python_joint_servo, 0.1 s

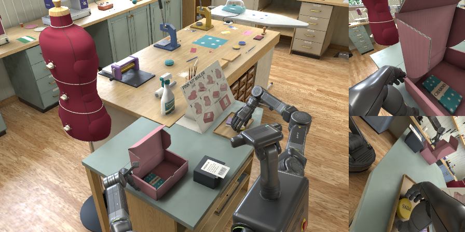R joints 130 82 -118 59 132 -92 -107, 439 -587 860, 19 -2 -98, 17 99 1, 60, tips 15 9 124, 21 84 125, 4 85 125, -12 85 122, -27 87 109. L joints 109 40 -97 79 114 -46 18, 635 99 887, -20 -46 -86, -92 40 0, 74, tips 15 -2 124, 21 -91 125, 4 -91 125, -13 -91 122, -28 -93 108. Torso joints 155. Base. Camera -92 731 1920, 50 -65 -58, -80 -60 -2
right.servo_j([2.277, 1.430, -2.067, 1.025, 2.310, -1.598, -1.865])
right.gripper.move(0.060)
right.move_thumb(0.015, 0.009, 0.124)
right.move_index(0.021, 0.084, 0.125)
right.move_middle(0.004, 0.085, 0.125)
right.move_ring(-0.012, 0.085, 0.122)
right.move_little(-0.027, 0.087, 0.109)
left.servo_j([1.901, 0.691, -1.687, 1.371, 1.997, -0.794, 0.310])
left.gripper.move(0.074)
left.move_thumb(0.015, -0.002, 0.124)
left.move_index(0.021, -0.091, 0.125)
left.move_middle(0.004, -0.091, 0.125)
left.move_ring(-0.013, -0.091, 0.122)
left.move_little(-0.028, -0.093, 0.108)
torso.move(0.155)
base.move(0.000, 0.000, 0.000)

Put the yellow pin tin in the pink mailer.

right.servo_j([2.278, 1.433, -2.067, 1.028, 2.309, -1.598, -1.864])
right.gripper.move(0.059)
right.move_thumb(0.014, 0.011, 0.124)
right.move_index(0.021, 0.083, 0.125)
right.move_middle(0.004, 0.083, 0.125)
right.move_ring(-0.012, 0.084, 0.122)
right.move_little(-0.027, 0.086, 0.109)
left.servo_j([1.901, 0.690, -1.687, 1.370, 1.998, -0.795, 0.310])
left.gripper.move(0.073)
left.move_ring(-0.013, -0.090, 0.122)
